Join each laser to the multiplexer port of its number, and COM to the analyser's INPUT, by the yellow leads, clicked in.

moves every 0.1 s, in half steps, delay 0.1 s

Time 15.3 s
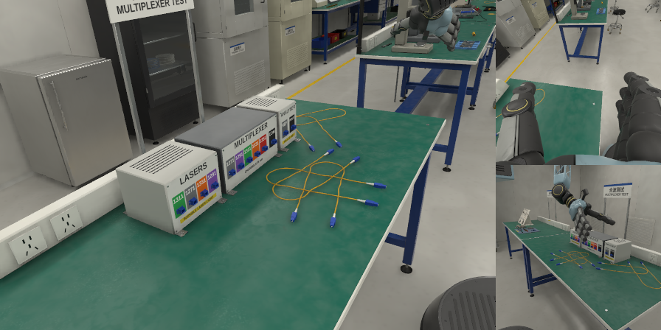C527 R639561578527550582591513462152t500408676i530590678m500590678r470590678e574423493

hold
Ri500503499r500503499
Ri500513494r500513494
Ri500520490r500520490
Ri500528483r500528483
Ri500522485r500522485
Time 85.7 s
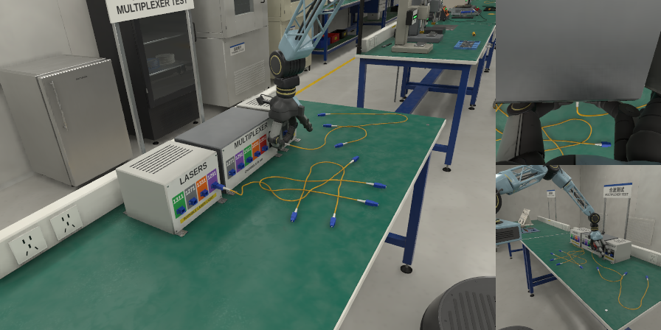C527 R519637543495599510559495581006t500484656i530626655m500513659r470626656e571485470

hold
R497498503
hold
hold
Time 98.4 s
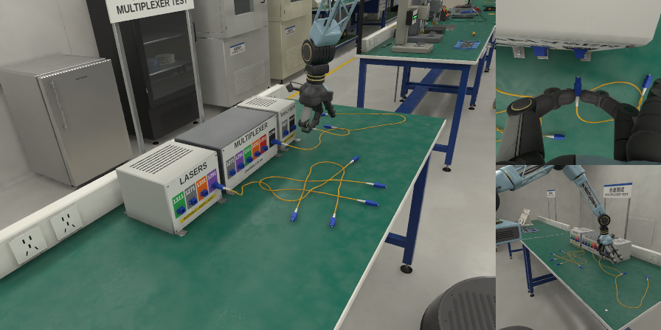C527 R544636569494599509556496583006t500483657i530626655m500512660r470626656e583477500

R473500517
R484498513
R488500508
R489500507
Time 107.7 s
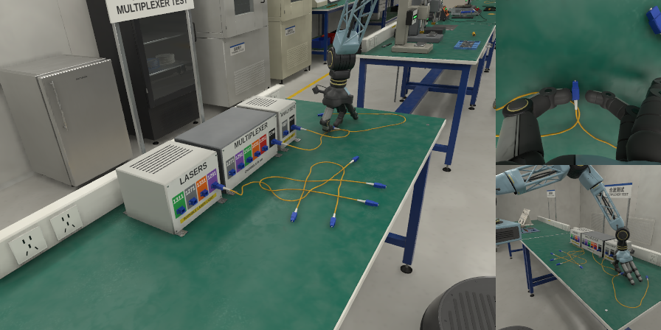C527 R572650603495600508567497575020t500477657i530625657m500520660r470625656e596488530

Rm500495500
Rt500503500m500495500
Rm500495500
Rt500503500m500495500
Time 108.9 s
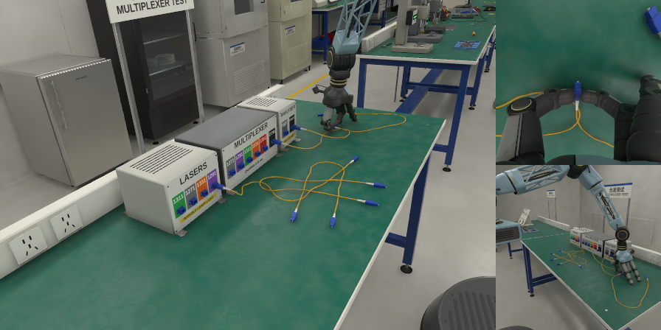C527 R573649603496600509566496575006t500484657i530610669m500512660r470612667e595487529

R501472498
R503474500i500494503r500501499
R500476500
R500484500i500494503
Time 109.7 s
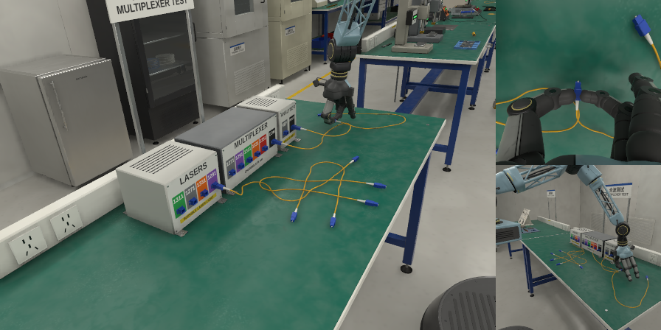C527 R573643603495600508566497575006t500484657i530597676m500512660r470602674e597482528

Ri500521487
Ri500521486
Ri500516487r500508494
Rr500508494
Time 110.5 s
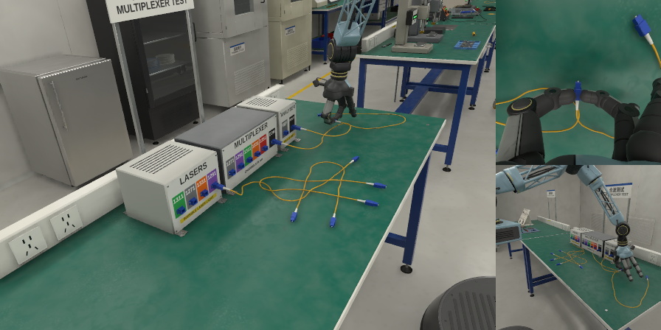C527 R573643603495600508566497575006t500484657i530626656m500512660r470610669e596482528

hold
R498482499
R495464493
R486440476503498503500
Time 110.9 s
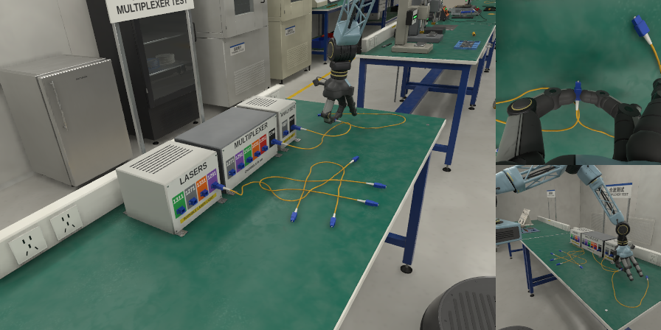C527 R573640602495600508566497575006t500484657i530626655m500512660r470612668e597480526

R477430455506498508500
R461432427515498517500
R452444410519498524500
R451464406519498524500
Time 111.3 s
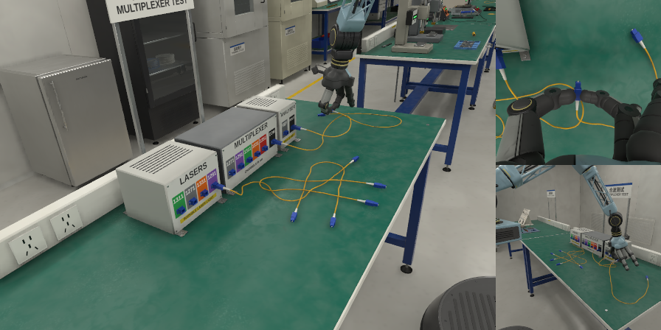C527 R565627590485597517566497575006t500484657i530626655m500512660r470612668e603463518

R458478419513498519500
R459488423509498518500
R451488411503496515500
R445488393497496510500
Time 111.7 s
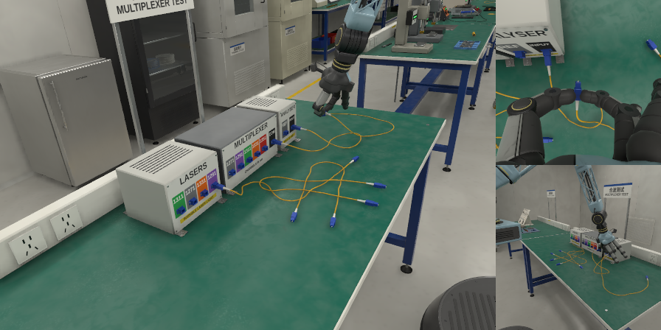C527 R556623573473593525565499576006t500484657i530626655m500512660r470612668e613454522

R434492382495494506500
R432498378493496505500
R437502381492496504500
R439504385492496504500
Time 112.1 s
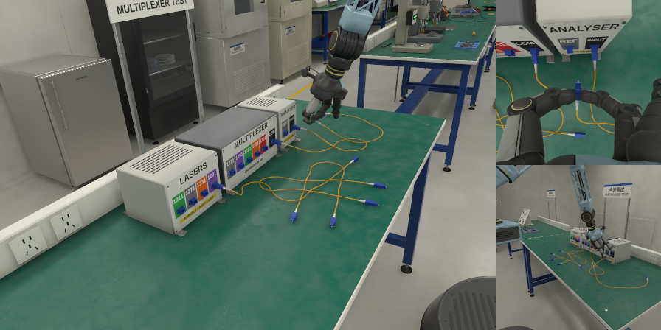C527 R543622549469593520563504578006t500484657i530626655m500512660r470612668e608452513

R449506404492496501500
R465506433494498498500
R474504453495498493500
R474504456495498493500
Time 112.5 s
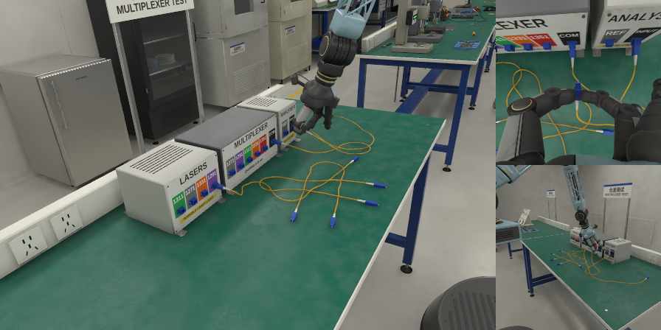C527 R534623534470594516561507579006t500484657i530626655m500512660r470612668e599453499

R474504453495498493500
R477506458496500492500e455516404
R478508464499500489500e453522400
R478508464500500487500
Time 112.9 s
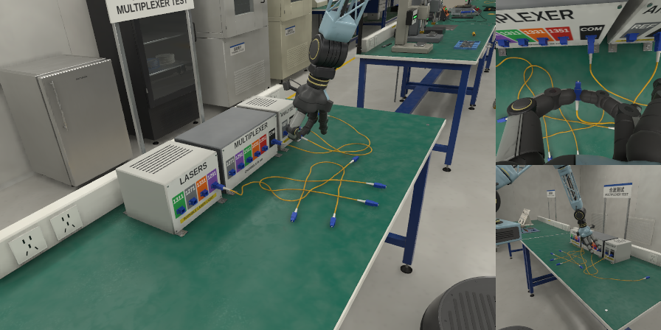C527 R529624525475596513561505579006t500484657i530626655m500512660r470612668e590456481

R478508467500500487500
R480508468497500487500e470528429
R480508468497500487500e476526447
R474514471499500486500e474532453
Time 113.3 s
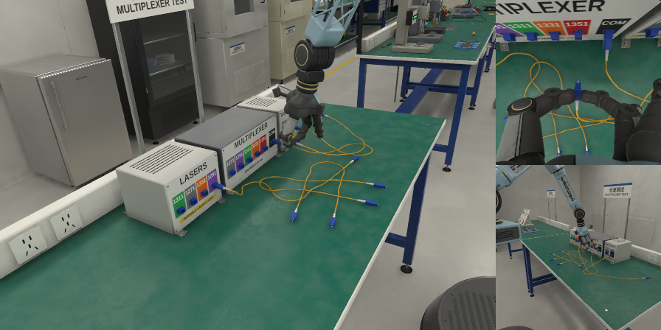C527 R525626519483598511561501579006t500484657i530626655m500512660r470612668e583461466

R450526472500500484500
R433536481500498484500
R438534496
R461522510
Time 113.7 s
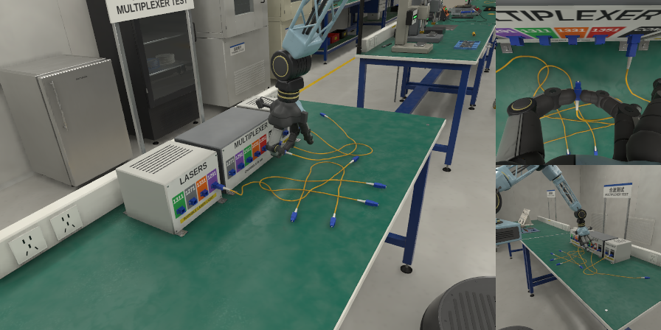C527 R514632515493599511561495579006t500484657i530626655m500512660r470612668e575474457

R484510510
hold
hold
hold
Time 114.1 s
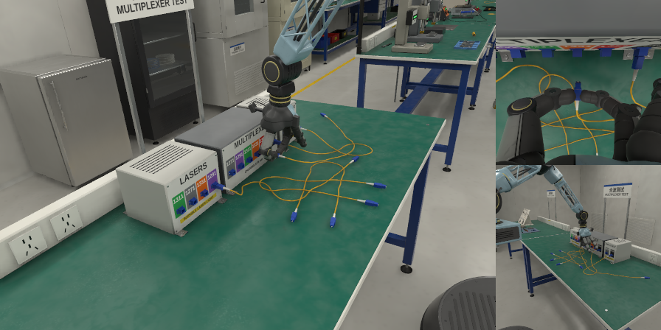C527 R512634516493599511561496579006t500484657i530626655m500512660r470612668e574477458

R502500494
R504502485
R509504476498500499500
R511508470
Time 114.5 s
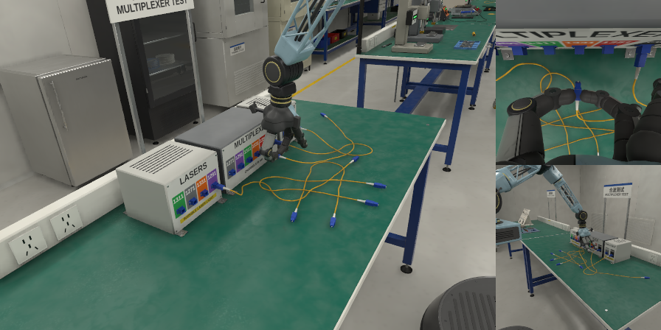C527 R513634513493599511561496580006t500484657i530626655m500512660r470612668e574476457

R514516457497502497500
R519524445
R520536447497500497500
R514544457
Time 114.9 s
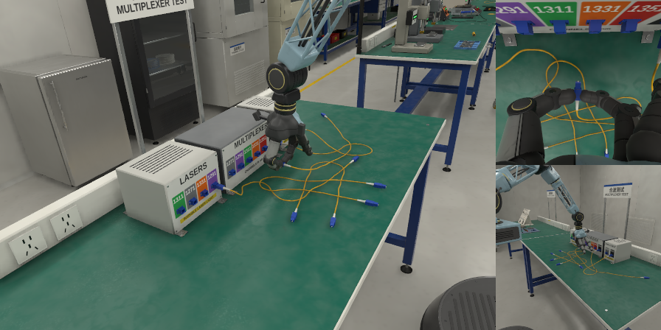C527 R516639504494599509561497579006t500484657i530626655m500512660r470612668e574477452

R509542476497500497500
R504532488498500499500
R503516500
hold
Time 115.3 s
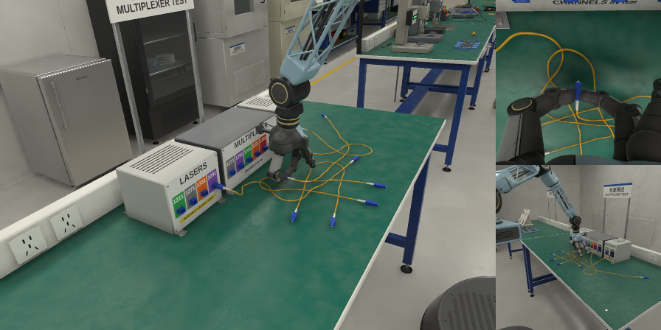C527 R517645500495600508561497579006t500484657i530626655m500512660r470612668e572481452

hold
hold
R500502500
R501506498
R501508498501498498500
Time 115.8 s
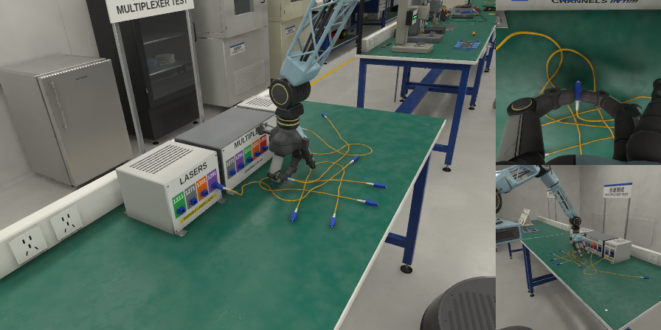C527 R517646501495600508561497579006t500484657i530626655m500512660r470612668e572481453

R500508500
R498510499500500500500
R500510500
R500510500
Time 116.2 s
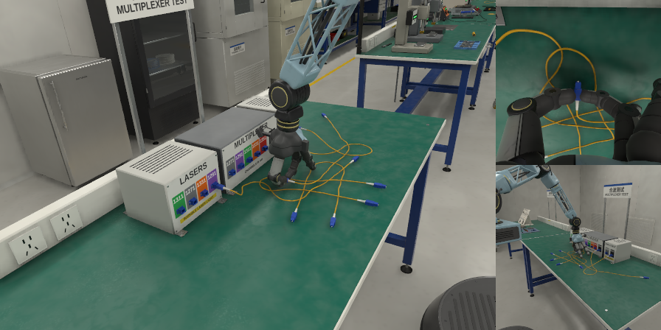C527 R517648500495600508560496580006t500484657i530626655m500512660r470612668e571483452

R500510500
R500510500
R500500500r500508494
Rr500508494
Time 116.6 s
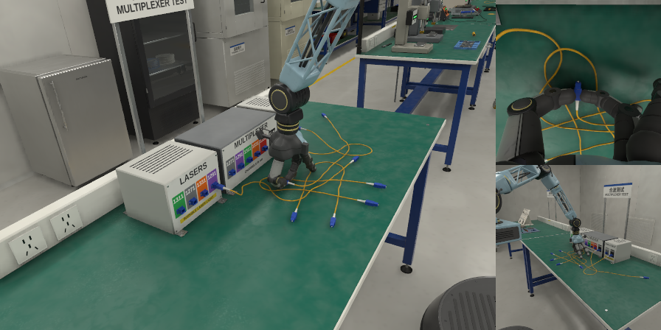C527 R517649500496600509561496579006t500484657i530626655m500512660r470613666e570484452

Rr500508493
Rr500507493
Rr500508493
Rr500506495
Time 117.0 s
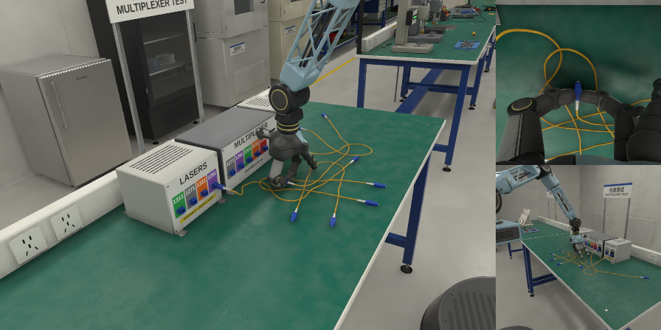C527 R517649500495600508561496580006t500484657i530626655m500512660r470622659e571484453

Rt500520488m500468477r500502498
Rt500509495m500484491r500498502
Rt500499500m500499500r500497503
Rm500500501
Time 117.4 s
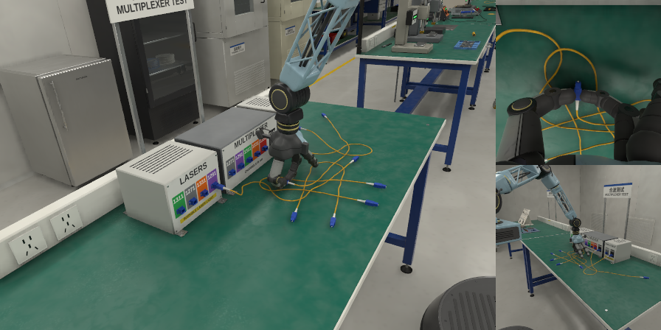C527 R517649500495600508561496580006t500483657i530626655m500512660r470626656e571483453

Rm500501500r500498501
Rt500500499r500501499
Rt500498499m500501498r500503497
Rt500494499m500505498
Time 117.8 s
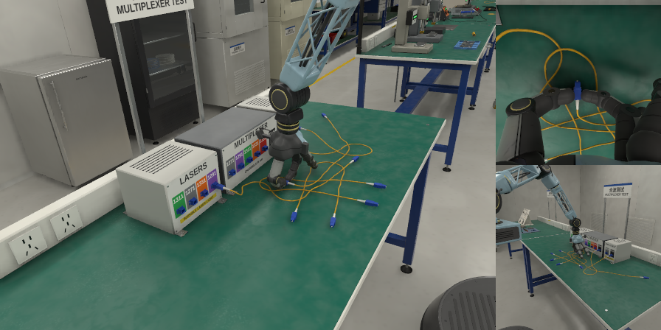C527 R517649500495600508561496580010t500482657i530626655m500515661r470622660e571483453

Rt500491501i500499501m500509499
Rt500494501m500507500r500503497
Rt500498501m500503501
Rt500501500
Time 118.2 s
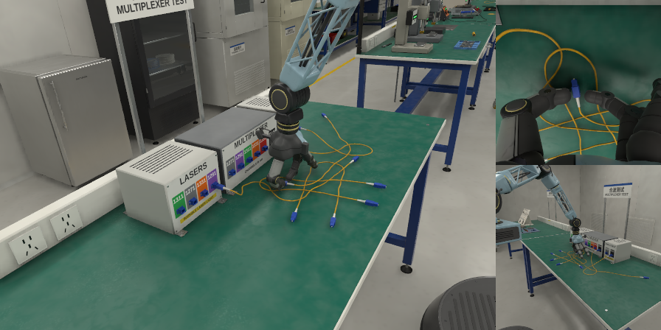C527 R517649500495600508561496580024t500475657i530625656m500522660r470623658e571483453

hold
R502498501
R502494501
R501486498
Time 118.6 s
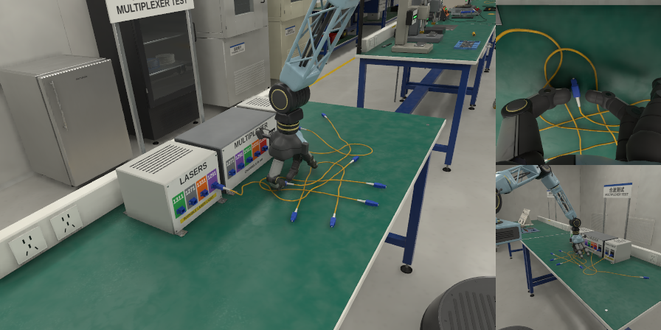C527 R517649500495600508561496580023t500476657i530625656m500522660r470623659e571483453

R503478497i500500501
R505474497
R508474496
R508482496
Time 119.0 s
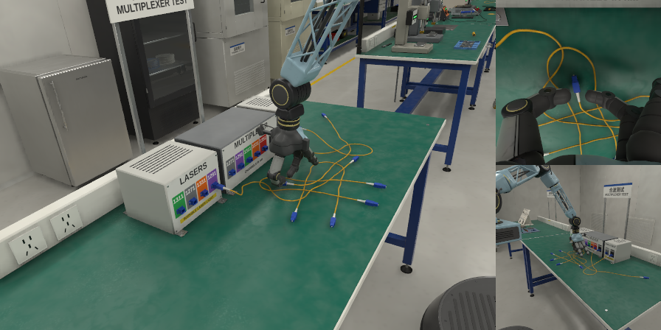C527 R518644500495600508560497580023t500476657i530625656m500522660r470623659e573479451

hold
hold
R496508502500484500500
R493516502500468500500
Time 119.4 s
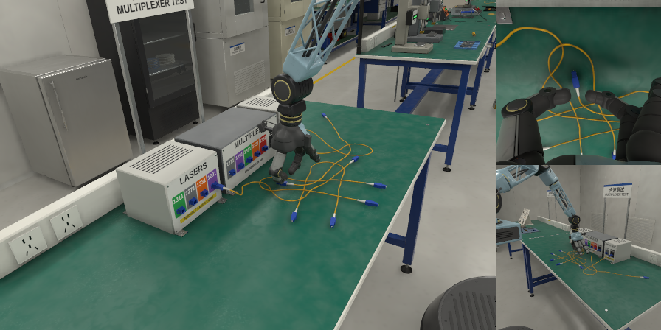C527 R519643499495600508560496580023t500476657i530625657m500522660r470623659e573478452

R493526505500470500500
R495532503500482500500
R498530499500492500500
R500522500
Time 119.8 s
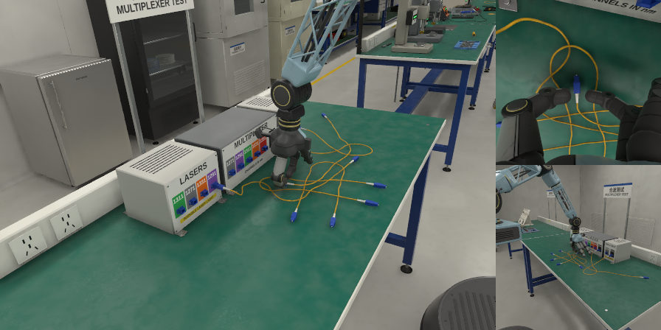C527 R518648500494600507545496589023t500476657i530625657m500522660r470623659e571482457

R500510500
hold
Rt500501501
hold
hold
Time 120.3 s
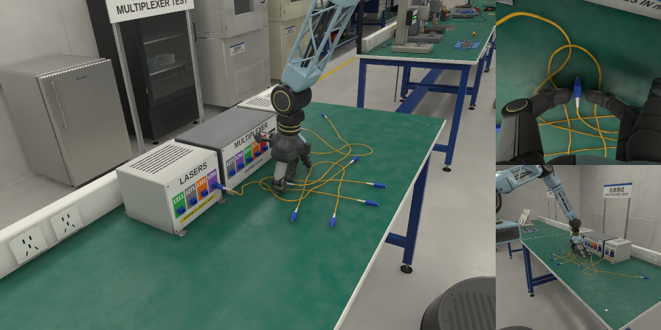C527 R517650500494600507544497590022t500477657i530625657m500522660r470623659e571482457

Rt500503501m500496500r500502498
Rt500504501m500495500
Rm500495500
Rt500504500m500495500
Rm500495500
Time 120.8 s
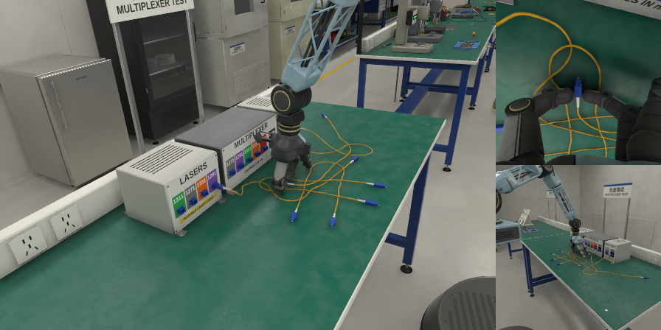C527 R517650500494600507544497590013t500480658i530625657m500516660r470622659e571482458

Rt500503500m500495500
Rt500499500m500499499
Rt500508496i500496503m500486492r500500499
Rt500516490i500493506m500474482r500497502
Rt500522486i500493506m500467474r500494505
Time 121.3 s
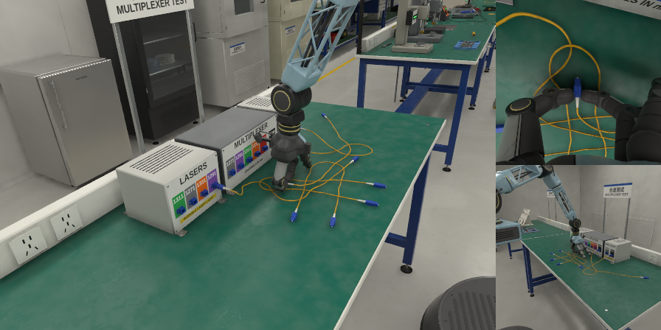C527 R517650500494600507544497590007t500482657i530622659m500512659r470620661e571483458

R502500501i500492506r500493506
R501498498t500521487i500492506m500467475r500492506
R500492497t500521487i500492506r500492506
R500484497i500492505
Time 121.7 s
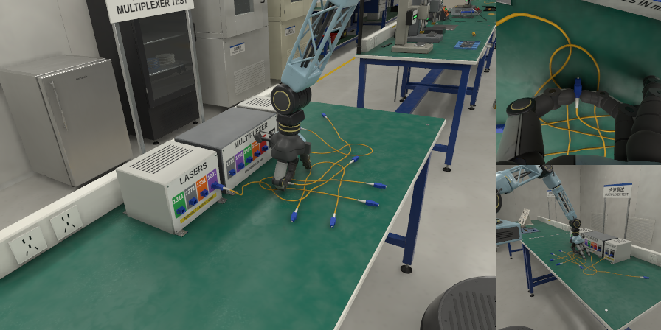C527 R518650500494600508544496590006t500483657i530613666m500512659r470615665e571482456

R500476500t500522486i500492505m500466474r500494504
R502472501i500492505
R502472501i500492505r500498501
R500478500r500496502
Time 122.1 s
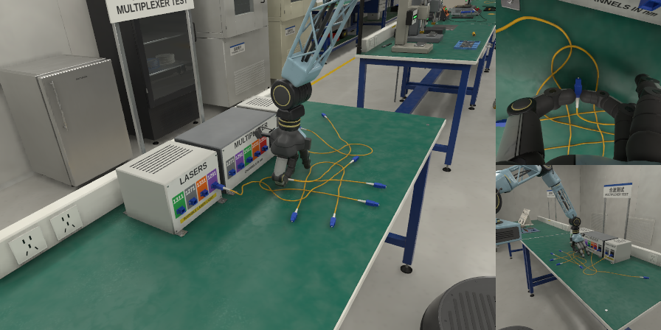C527 R518645500494600507544496590006t500484657i530604672m500512660r470608670e573478456

R500484500
Ri500499500r500495503
R500498500r500495503
hold
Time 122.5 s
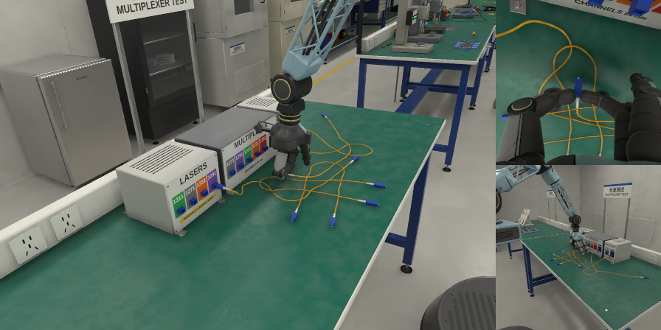C527 R518642500494600507544496590006t500484657i530599675m500513660r470603673e574477456

Ri500497501
Ri500508495r500509494
Ri500521487r500518488
Ri500521487r500519487
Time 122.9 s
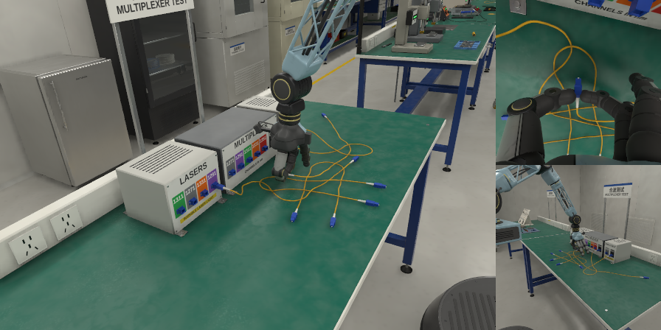C527 R518642500494600507544496590006t500484657i530602673m500513660r470605672e574477456

Ri500519485r500518486
hold
hold
Ri500506494
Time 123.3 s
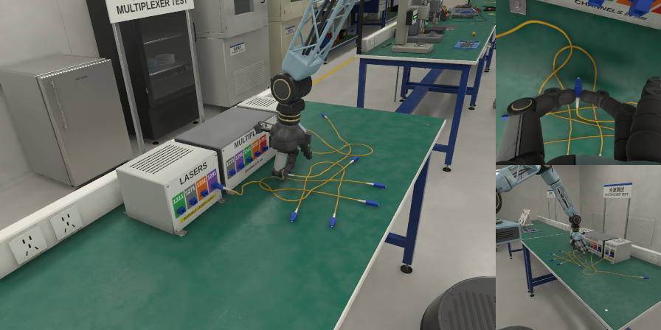C527 R518642500494600507544496590006t500484657i530621660m500513660r470625657e574477456

Ri500507494
hold
hold
R500480500
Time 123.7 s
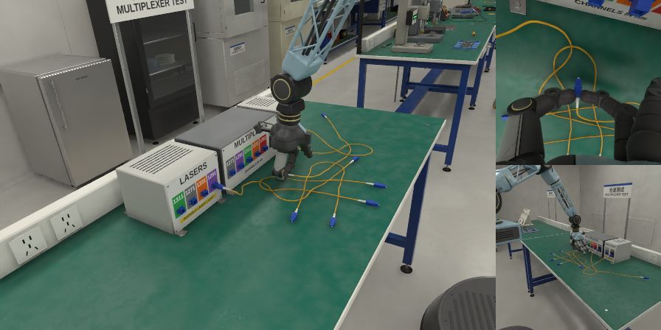C527 R518642500494600507544496590006t500484657i530625656m500513660r470626656e574477456

R502460504500502500500
R510436519502510501500
R517432540503518503500
R502462561503522505500
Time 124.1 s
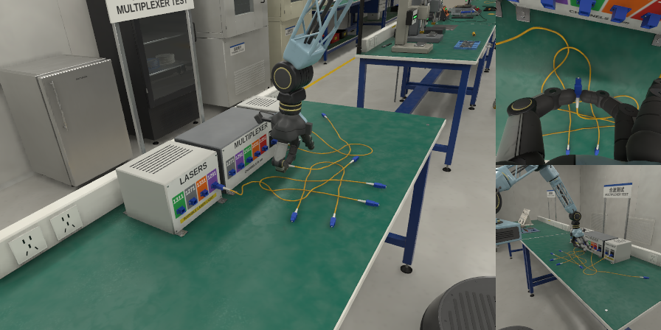C527 R519632504493599509550496587006t500484657i530626656m500513660r470626656e578469454

R479502570503520505500
R465528559503514503500
R465524536
R480510512
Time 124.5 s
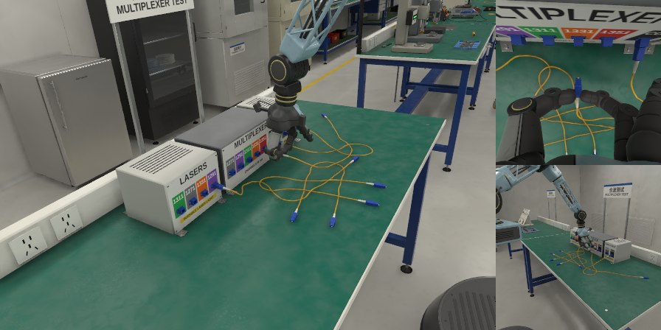C527 R514634515492599511559496581006t500484657i530626656m500513660r470626656e575475458

R492502506
R499500502
hold
hold
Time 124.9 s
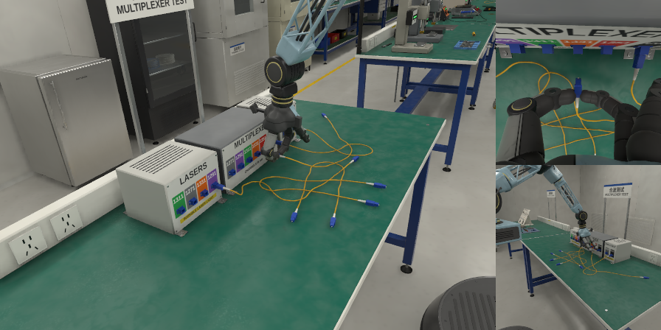C527 R513634515492599511558496581006t500484657i530626656m500513660r470626656e574476458

R487510507
R472518516
R463518524
R464506525
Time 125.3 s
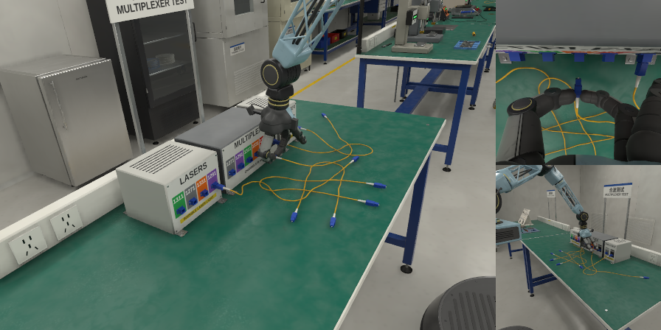C527 R508637518492599511559495581006t500484657i530626656m500513660r470626656e572481460

R475500518
R483498512
R488500506
R489500507
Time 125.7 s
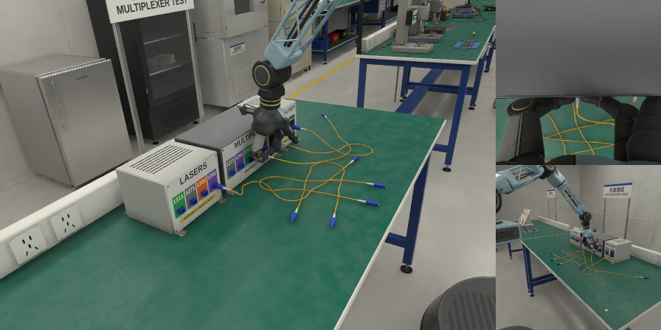C527 R505637521492599511558496581006t500484657i530626656m500513660r470626656e571484461

R491500505
hold
hold
R492500504500502500500
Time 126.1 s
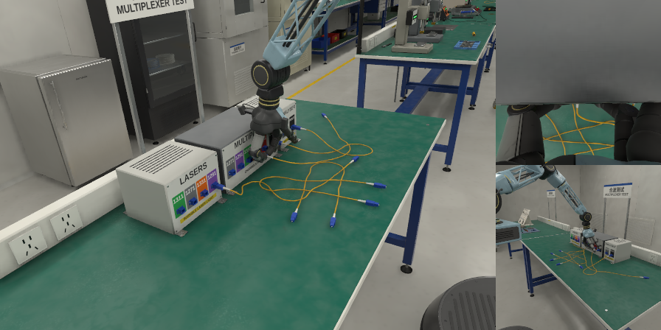C527 R504637521492599511559496581006t500484657i530626656m500513660r470626656e571484461

R487500507500504500500
R482498509499506502500
R481498510
R480500512
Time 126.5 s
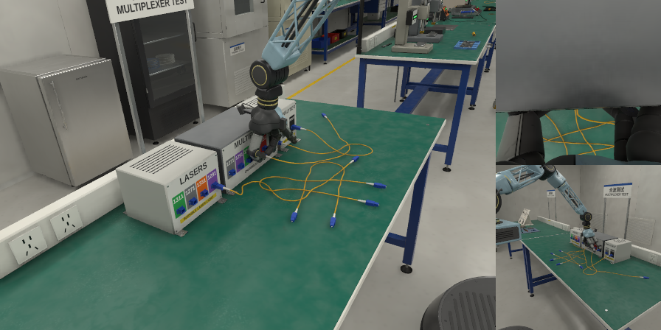C527 R503637522492599511561496579006t500484657i530626656m500513660r470626656e570485462

R480498512502502501500
hold
hold
R487500507
